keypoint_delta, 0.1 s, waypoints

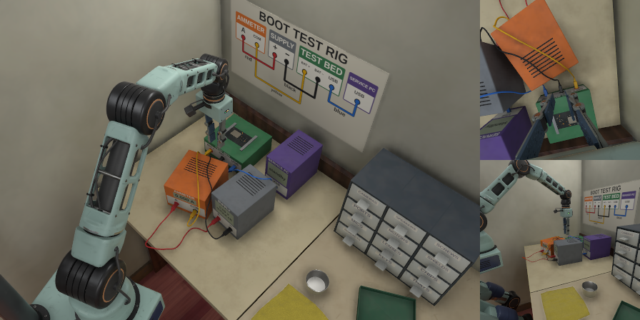R -67 1004 932, 0 100 1, -76 -1 65, 28. Base. Camera 1902, 1 76 64, 100 -1 0

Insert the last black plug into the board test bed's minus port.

R481441460501499499501500498 B501500500
